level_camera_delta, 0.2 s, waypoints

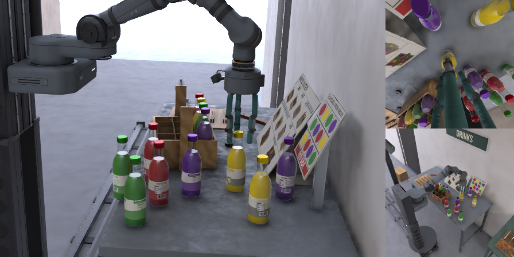R 147 499 1451, 0 100 0, 9 0 -100, 50. Base. Camera 660, 1 31 95, 100 -3 0

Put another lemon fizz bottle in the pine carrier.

R500499500500500500460
